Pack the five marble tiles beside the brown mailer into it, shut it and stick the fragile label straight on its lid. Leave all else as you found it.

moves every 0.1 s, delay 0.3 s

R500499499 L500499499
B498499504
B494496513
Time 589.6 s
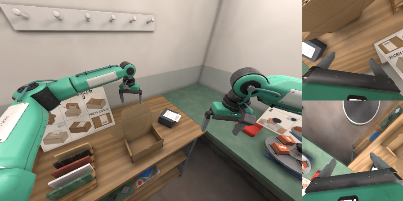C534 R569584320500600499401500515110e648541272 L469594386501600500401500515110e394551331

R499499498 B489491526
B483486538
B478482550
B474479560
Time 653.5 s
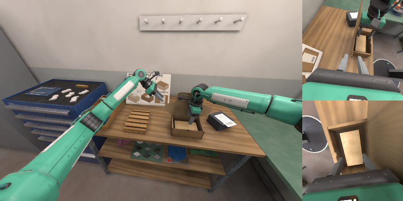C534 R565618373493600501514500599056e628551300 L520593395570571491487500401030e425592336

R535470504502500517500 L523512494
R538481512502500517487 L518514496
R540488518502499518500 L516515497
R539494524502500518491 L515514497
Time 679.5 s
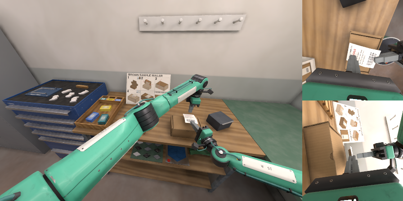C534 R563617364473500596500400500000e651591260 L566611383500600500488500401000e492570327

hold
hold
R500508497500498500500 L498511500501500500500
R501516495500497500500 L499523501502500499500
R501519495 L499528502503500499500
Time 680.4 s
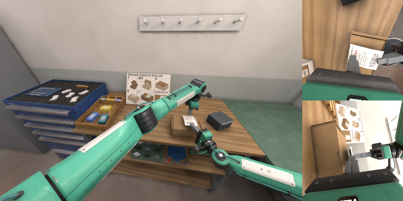C534 R564622363471500596500400500000e651593258 L566619384500600502488502401000e491575327

L499509498
hold
L498503499
hold
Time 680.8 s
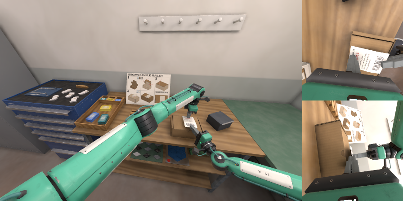C534 R564624363470499595500400499000e651594258 L566626384500600503488503401000e491578326

hold
R498499499500500500512
hold
hold
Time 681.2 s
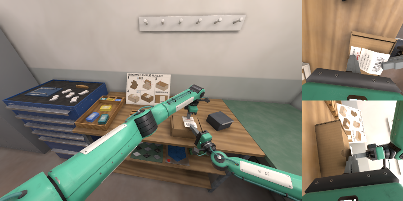C534 R564624363470500596500400500000e651594258 L566627384500600504488504401000e492579326

hold
R498502495
R497500486
R500497477499500500507
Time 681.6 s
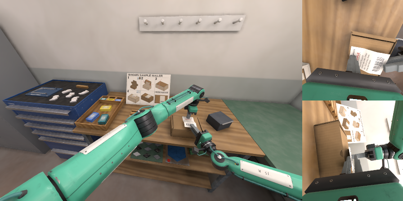C534 R564624363471499596500400499011e651594258 L566627385501600504488504401000e492579326

R508492471
R517486468500501500513
R527482466
R530481467500501500509
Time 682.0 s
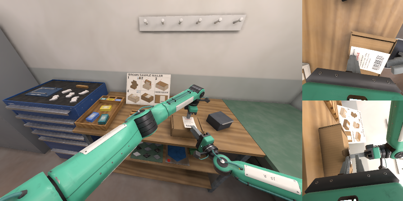C534 R564623356471500596500400500018e652593255 L566627385501600504488504401000e492579326

R529483470
R520487479501501500500
R509493491
hold
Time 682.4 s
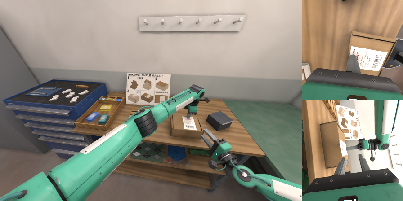C534 R576616343472501596500400501040e659584239 L566627385501600504488504401000e492579326

hold
hold
L497497492e495502503
L496493485e488505507
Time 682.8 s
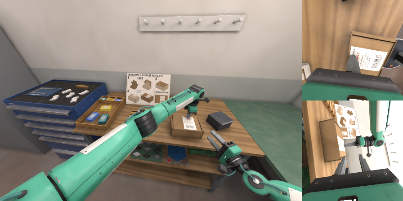C534 R580614339473500596500400500040e661579231 L566627385501600504488504401000e492579326

L496498484
R498498498 L497505487
L498506492
hold
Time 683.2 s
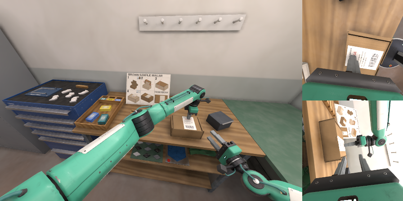C534 R580614339473500596500400500040e661579231 L566625381500600504488504401000e488580328

hold
hold
L497497491
L497493484
L497497485
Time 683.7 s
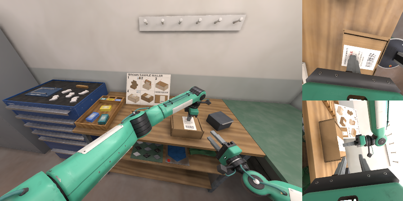C534 R580614339473500596500400500040e661579231 L565627379501600504488504401000e486583329

L497506488
L497507493
hold
L499502499
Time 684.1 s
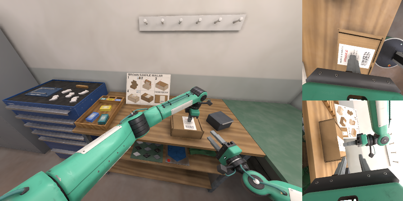C534 R580614339473500596500400500040e661579231 L565626375501600504488504401000e483586329

hold
L499501497
L498497491
L497493485
L497498484
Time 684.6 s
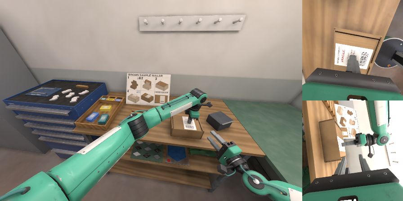C534 R580614339473500596500400500040e661579231 L565627373501600504488504401000e482587329

L497506487
L498507493
hold
hold
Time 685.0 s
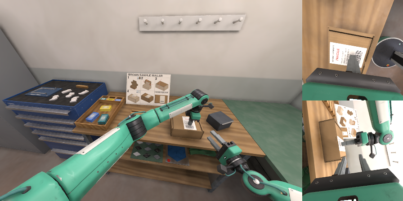C534 R580614339473500596500400500040e661579231 L564627368500600504488504401000e480590330

hold
L498497491
L497493485
L497497485
L497505489
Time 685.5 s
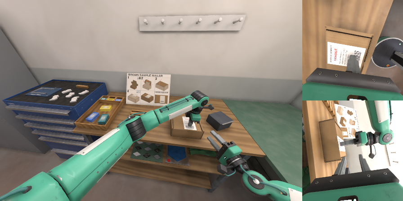C534 R580614339473500596500400500040e661579231 L564627367501600504488504401000e479591329

L498507494
hold
hold
L499489499e502491502
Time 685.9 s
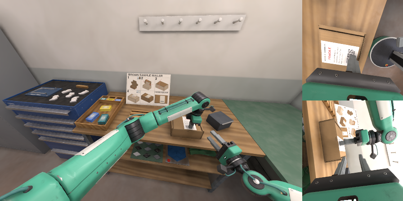C534 R580614339473500596500400500040e661579231 L563627362500600504488504401000e477594329

L498475500499500500522e503485504
R499499499 L496464504499500500500e502476507
L493462508499500500540e499466511
L492461511499500500540e496459512
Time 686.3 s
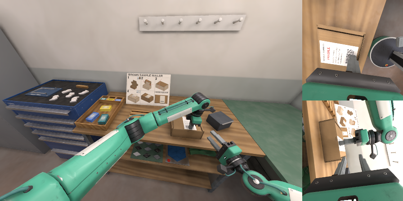C534 R580614339473500596500400500040e661579231 L563626362500600504488504401000e477593329

L491463512498500500540e499463509
L492467510498500500540e501468506
L494472508498500500521e500470504
L496482504
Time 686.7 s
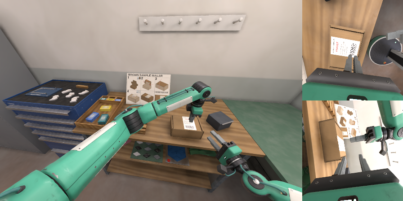C534 R580614339473500596500400500040e661579231 L561611365500600502488502401017e476580334

L497493501500500500500
hold
hold
hold
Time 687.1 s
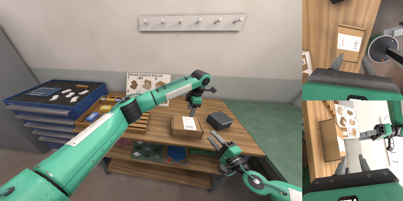C534 R580614339473500596500400500040e661579231 L559600369500600500488500401060e475569336

hold
hold
hold
hold
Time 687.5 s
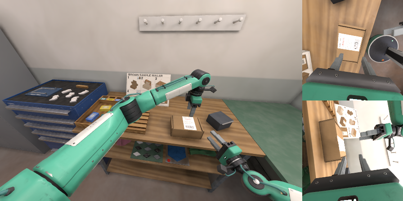C534 R580614339473500596500400500040e661579231 L559600369500600500488500401060e475569336

hold
hold
hold
